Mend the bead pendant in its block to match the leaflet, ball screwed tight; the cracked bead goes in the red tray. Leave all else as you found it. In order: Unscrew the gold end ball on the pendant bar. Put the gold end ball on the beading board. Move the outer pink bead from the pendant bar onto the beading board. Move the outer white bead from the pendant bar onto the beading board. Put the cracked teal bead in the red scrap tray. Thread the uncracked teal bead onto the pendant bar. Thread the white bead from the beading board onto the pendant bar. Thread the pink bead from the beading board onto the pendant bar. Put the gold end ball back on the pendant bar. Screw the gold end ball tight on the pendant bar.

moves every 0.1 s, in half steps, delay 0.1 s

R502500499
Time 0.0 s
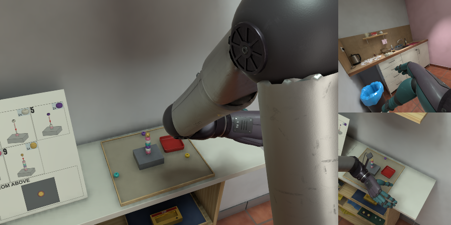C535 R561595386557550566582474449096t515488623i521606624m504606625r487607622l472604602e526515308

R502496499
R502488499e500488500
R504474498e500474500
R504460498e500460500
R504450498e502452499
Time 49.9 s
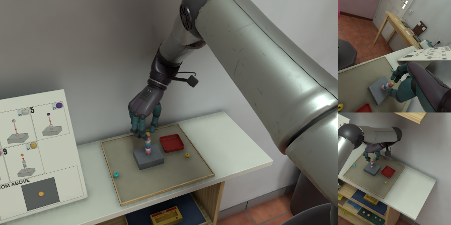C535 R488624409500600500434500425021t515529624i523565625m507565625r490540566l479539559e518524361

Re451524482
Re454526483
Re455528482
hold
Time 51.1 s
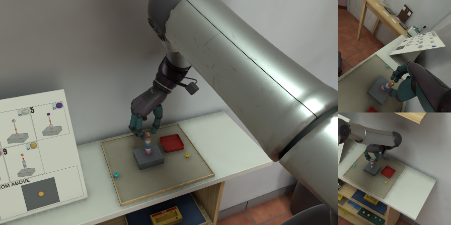C535 R488625409500600500410500457021t515529624i523565625m507565625r490540566l479539559e506523354

R504498496501634502500
R504498496501634502500
R502498495500634500500e464444433
R502498495500634500500
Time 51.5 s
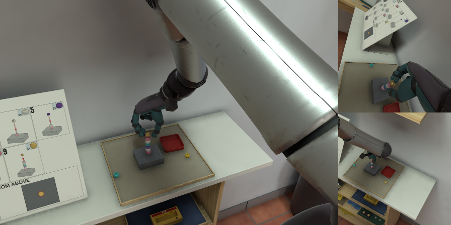C535 R488624409499600500406499535021t515529624i523565625m507565625r490540566l479539559e503510346

R500500496500634500500
R500500496499636498500e444482423
R500500496499636498500
R498498496501634497500
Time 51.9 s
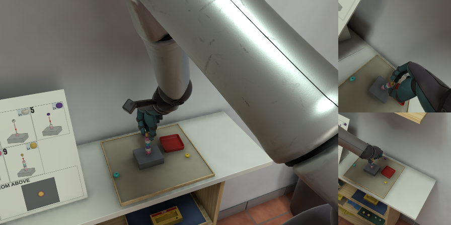C535 R488625408499600499461500592021t515529624i523565625m507565625r490540566l479539559e496503334

R496498497502634499500
R497498499502634499500
R496500497499632498500t500505500i500496500m500495500
R497500499499622498500
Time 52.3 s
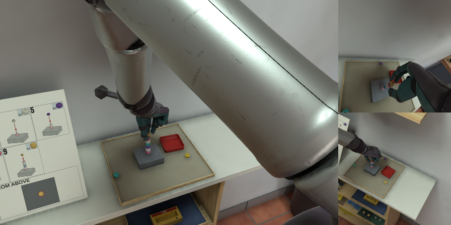C535 R488624408499600501540500591021t515529624i523565625m507565625r490540566l479539559e489504326

R496500500497602499500m500495500
R496500502499566498500t500504500i500496500m500495500
R498498501500532500500t500504500i500496500m500495500
R500498500500510500500t500504500i500496500m500494500
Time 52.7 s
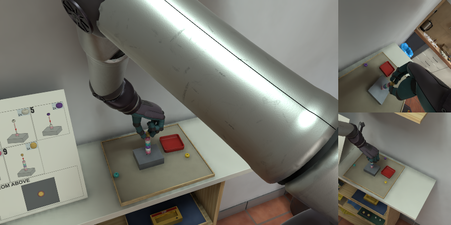C535 R487625408500600500583500556009t515534624i524560625m507558626r490540566l479539559e486511329

Rt501500500i500499500m500499499
Rt501504498i500498499m499497498
R500500500500494500500t501509497i499496498m499496497r500500497l500500498
R502498499500470500500t501511496i499495498m499494497
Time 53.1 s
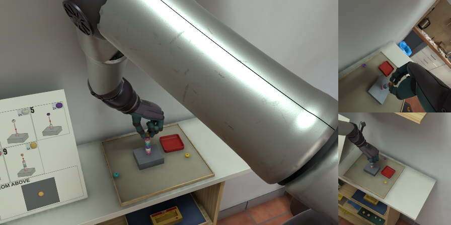C535 R487624408500600500584500554007t515536624i524559625m506557625r490540566l479539559e486512329

R504498498500440500500r500500497l501500497
R504498498500408500500t501509497i499495498m500495498r500500497
R504498498501390502500l501501498
R504498500501378502500r500500497l500500498
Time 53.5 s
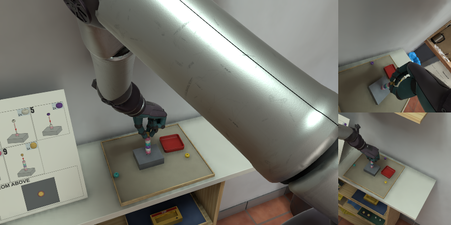C535 R488625408500600500558500582005t515537624i524558625m506555625r490540562l479539556e487508327

R504498500501376502500l500500498
R504498500501374502500r500501497l500500498e529486528
R504498500501374502500
R504498500501374502500t500510497m500497499r500501498l500501498
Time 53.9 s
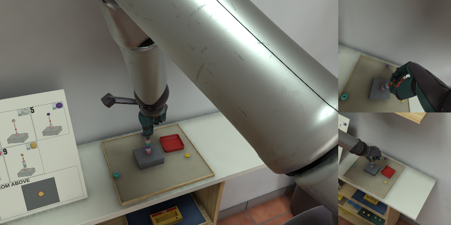C535 R488625409500600500487500599005t515536624i524558625m506555625r490541559l479540553e491503328

R504498500501374502500e553512570
R503498501501374502500r500501498
R503498501498374501500
R501498502498374501500r500501499l500501499
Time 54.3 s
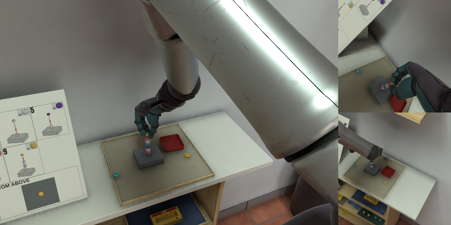C535 R488625409500600501422500562005t515536624i524558625m506555625r490542557l478541552e499504338

R501498502498374501500
R501498502498374501500
R500498500498376501500
R500498500498376501500
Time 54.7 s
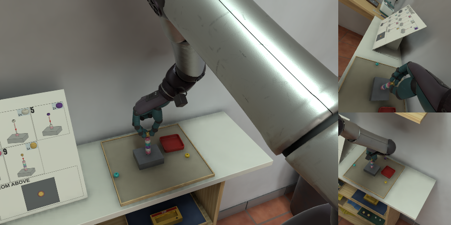C535 R488625409500600501400500491005t515536624i524558625m506555625r490542556l478542551e505513349

R499498498500380500500t500507498i499497499m500497499r500501499
R499498498500404500500t500502500i500499500m500499500r500501500
R499498498500434500500t500499500i500501500m500501500r500499500
R499500498498466501500t500497500i500503500m500504500r500499500
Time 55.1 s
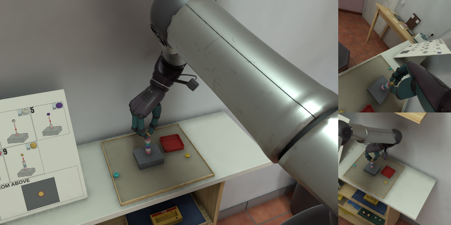C535 R488624409500600501427501431007t515535624i524559625m506555625r490543556l478542551e507525355

Rt500495500i500505500m500506500
Rt500494500i500507500m500510500r500499504l500498504
Rt500496500i500503501m500507500l500499503
Rm500503500r500499507l501498506
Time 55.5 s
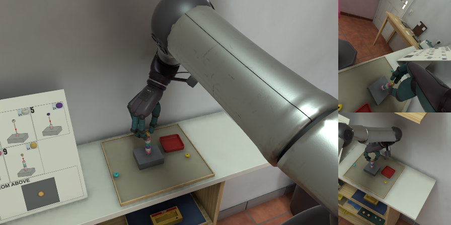C535 R487625409500600500434500424019t515530624i524565625m506563625r490541558l478540553e507529357

R502498499500506500500
R502498499500532500500r500500504l500500503
R504498498500564500500l500500502
R504498496500598500500r500500502l500500502
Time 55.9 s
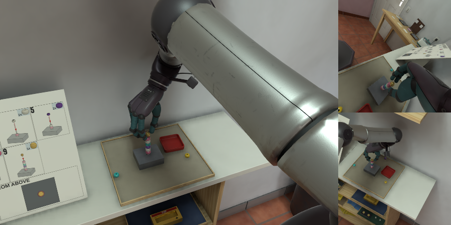C535 R487625409500600500427500432020t515529624i524564626m506565625r490540564l478539558e507528356

R504498496500618500500
R504498496500630500500
R504498496500634500500
R504498496502636499500
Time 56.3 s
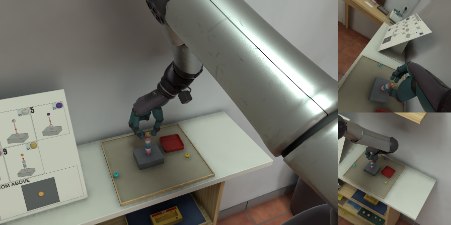C535 R488625409500600500400500495020t515529624i524564626m506565625r490540566l478539559e506516351

R503498496502634499500
R502498495500634500500e456454430
R502498495500634500500
R500498496500636500500
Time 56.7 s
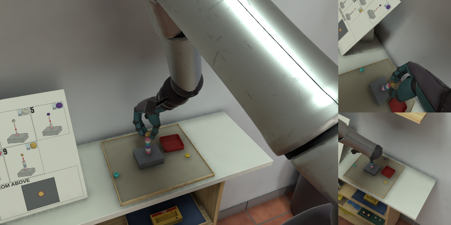C535 R488625409499600500428500569020t515529624i524564626m506565625r490540566l478539559e501505340

R498498496501636497500
R498500496501634497500
R498500496499634498500e454518456
R497500499500634500500e465530479
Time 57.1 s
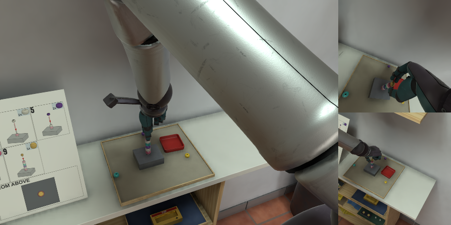C535 R488624408499600500501500600020t515529624i524564626m506565625r490540566l478539559e492502328

R497498499500632500500t500505500i500494500m500495500
R498498501501622497500
R496498502499602498500i500493500m500495500
R496500502499566498500t500504500i500493500m500495500
